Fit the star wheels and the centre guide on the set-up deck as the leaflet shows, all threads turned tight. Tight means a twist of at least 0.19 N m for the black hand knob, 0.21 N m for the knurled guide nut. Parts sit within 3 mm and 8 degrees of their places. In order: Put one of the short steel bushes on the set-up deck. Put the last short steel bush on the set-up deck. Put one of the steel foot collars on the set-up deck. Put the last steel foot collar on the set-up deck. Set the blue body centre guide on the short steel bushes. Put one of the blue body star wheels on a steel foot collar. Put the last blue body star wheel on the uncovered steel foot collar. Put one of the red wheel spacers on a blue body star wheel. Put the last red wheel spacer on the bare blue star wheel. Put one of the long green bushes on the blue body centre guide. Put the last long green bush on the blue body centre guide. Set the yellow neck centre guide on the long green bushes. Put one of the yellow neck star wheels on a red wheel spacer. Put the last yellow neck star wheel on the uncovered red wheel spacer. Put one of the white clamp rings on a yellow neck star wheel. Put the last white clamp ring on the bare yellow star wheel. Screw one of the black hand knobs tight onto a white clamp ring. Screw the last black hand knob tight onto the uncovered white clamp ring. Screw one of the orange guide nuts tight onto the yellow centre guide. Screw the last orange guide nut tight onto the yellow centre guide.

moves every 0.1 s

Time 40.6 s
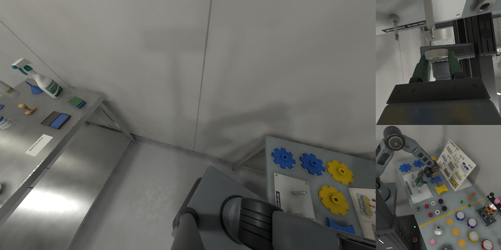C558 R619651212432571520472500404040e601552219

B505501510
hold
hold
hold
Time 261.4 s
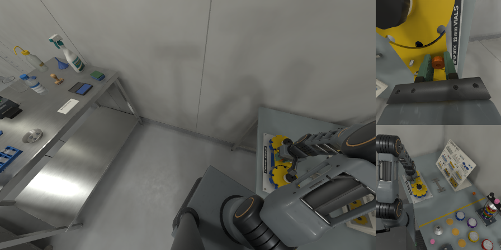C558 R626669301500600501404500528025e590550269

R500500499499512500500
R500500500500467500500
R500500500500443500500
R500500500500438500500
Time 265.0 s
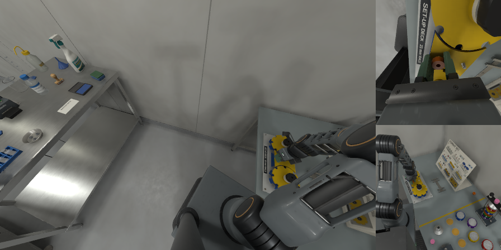C558 R626669301500600500600500504025e590550269

R500499499500562500500
R500499499500563501500
R500499499500562501500
R500499499500562501500
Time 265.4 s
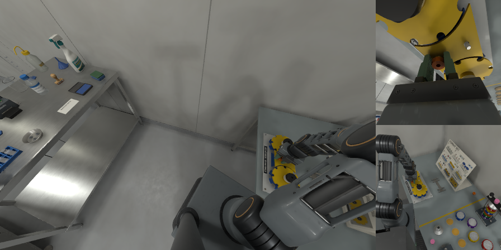C558 R626669301500600500574500433025e590550269

R500499499500563501500
R500499499500563501500
R500499499499562500500
R500499499499563500500
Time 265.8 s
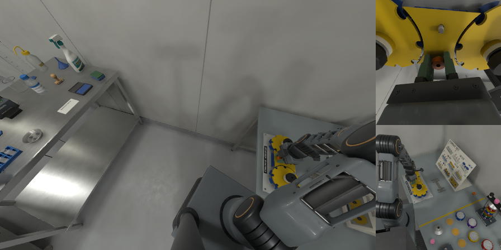C558 R626669301500600500493500400025e590550269

R500499499500562500500
R500499499500563500500
R500499499499562501500
R500499499499563501500
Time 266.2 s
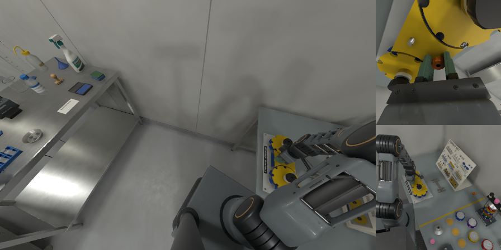C558 R626669301500600500412500452025e590550269

R500499499500563500500
R500499499500562500510
R500499499499562501500
R500499499499558501500
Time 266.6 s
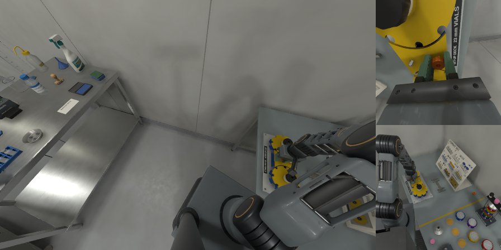C558 R626669300500600500407500538025e590551269

R500499499500538500500
R500499500
R500499501500502500500
hold
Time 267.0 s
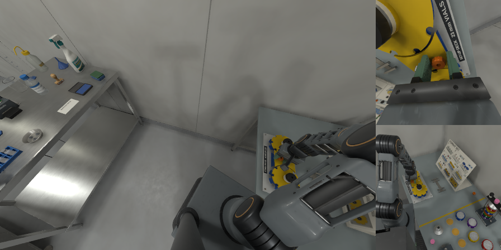C558 R626669301500600500418500558035e590550269

R500500500
hold
hold
R500500500500475500500
R500500500500451500500
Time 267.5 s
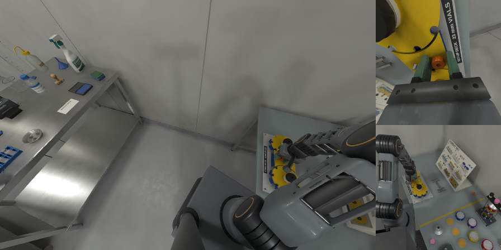C558 R626669301500600500412500548035e590550269

R500500500500439500500
R500500500500438500500
R500500500501438500500
R500500500501437500500
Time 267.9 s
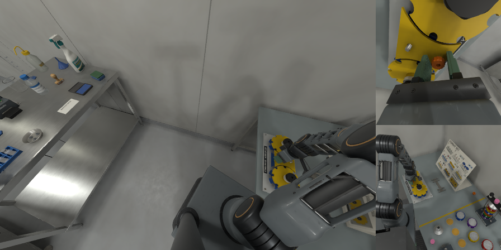C558 R626669301500600500408500462035e590550269

R500500500500438500500
R500500500500438500500
R500500500500437500500
R500500500500438500500
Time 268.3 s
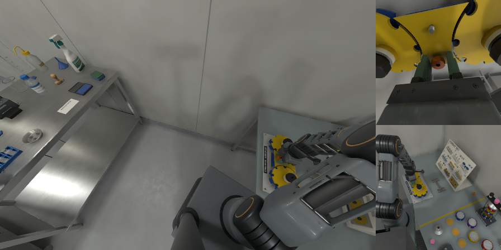C558 R626669301500600500482500402035e590550269

R500500500500438500500
R500500500500438500500
R500500500500438500500
R500499500500437500500
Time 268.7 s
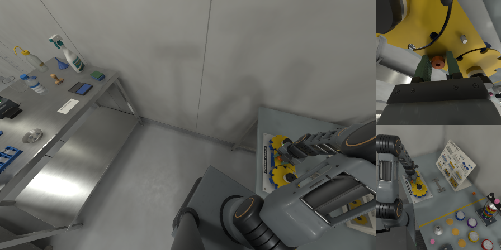C558 R626669301500600500566500425035e590550269

R500499500500438500500
R500500500500438500500
R500500500500438501500
R500500500500438501500
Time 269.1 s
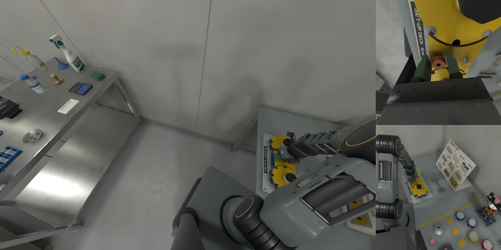C558 R626669301500600500600500504035e590550269

R501500500501437500500
R501500500501438500500
R500500500500438500500
R500500500500438500500
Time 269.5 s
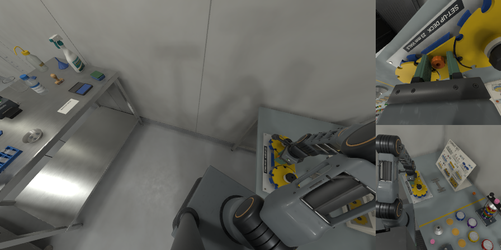C558 R626669301500600500560500580035e590550269

R500500500501437500500
R500500500501438500480
R500500500501437500500
R500500500500446500500
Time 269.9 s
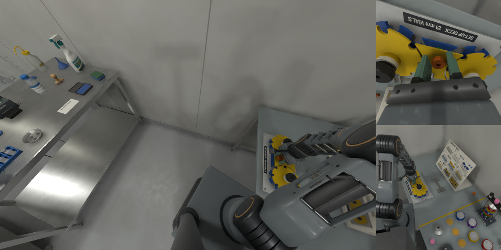C558 R626669301500600500476500597035e590550269

R500500500500487500500
R500500500500532500500
R500500500500557500500
R500500499499562500500
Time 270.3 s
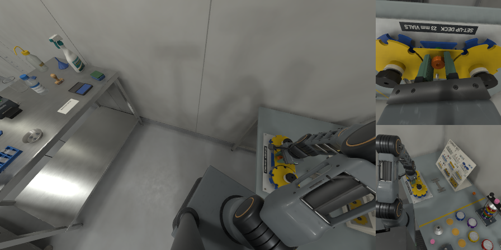C558 R626669301500600500519500598026e590550269

R500500499499563500500
R500500499499563500500
R500500499499562500500
R500500500499563500500
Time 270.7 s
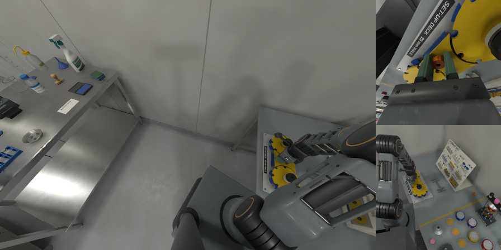C558 R626669301500600500589500547026e590550269

R500500500499563500500
R500500500500562500500
R500499500500562500500
R500499500500563500500
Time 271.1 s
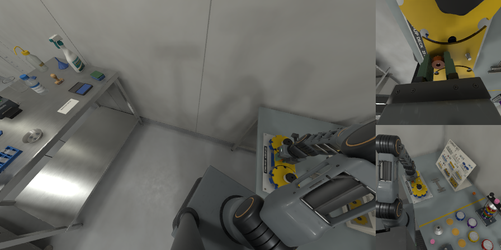C558 R626669301500600500596500471026e590550269

R500499499500563500500
R500499499500562500500
R500499499499562500500
R500499499499563500500
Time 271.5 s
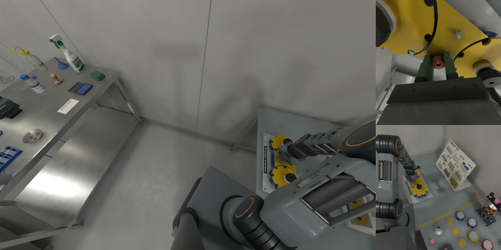C558 R626669301500600500527500404026e590550269

R500499499499562500500
R500499499500562500500
R500499499500562500500
R500499499500563500500
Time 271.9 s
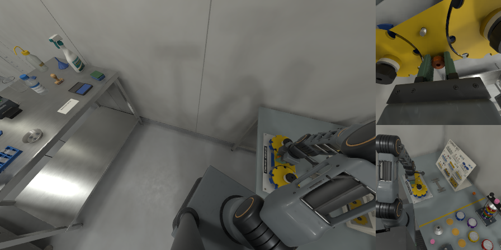C558 R626669301500600500442500419026e590550269

R500499499500563500500
R500499499499562501500
R500499499499562501500
R500499499500563500510
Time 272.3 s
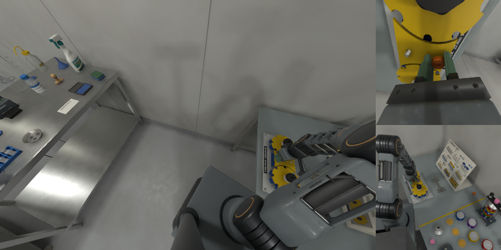C558 R626669301500600500401500483026e590551269

R500499499500563500509
R500499499499554500500
R500499499499512500500
R500499499500468500500
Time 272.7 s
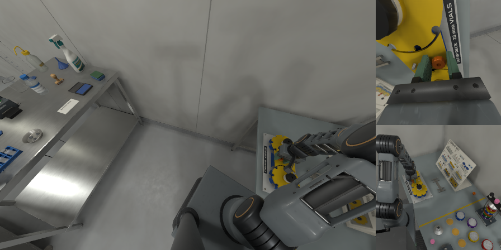C558 R626669300500600500407500537035e590550269

R500500500501443500500
R500500501500438500500
R500500500500437500500
R500500500500438500500
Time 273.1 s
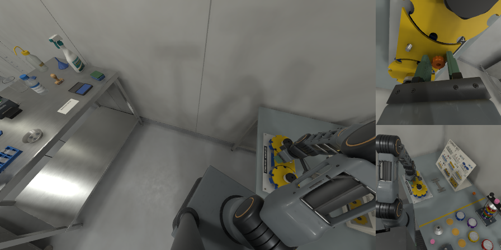C558 R626669301500600500412500452035e590550269

R500500500500438500500
R500500500500437500500
R500500500500438501500
R500500500500438501500
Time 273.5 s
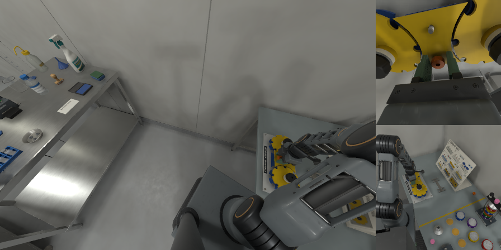C558 R626669301500600500482500402035e590550269

R500500500501437500500
R500500500501438500500
R500499500500438500500
R500500500500438500500
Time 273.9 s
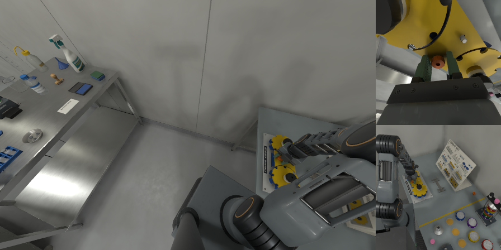C558 R626669301500600500565500424035e590550269

R500500500501437500500
R500500500501437500500
R500500500500438500500
R500500500500438500500
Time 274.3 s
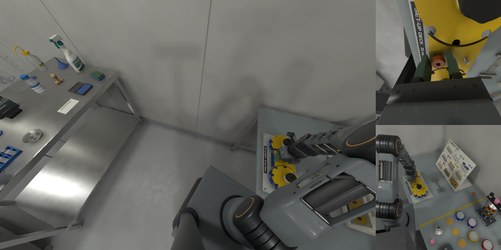C558 R626669301500600500600500503035e590550269

R500500500500438500500
R501500500501437500500
R500500500501438500500
R500500500500437500500
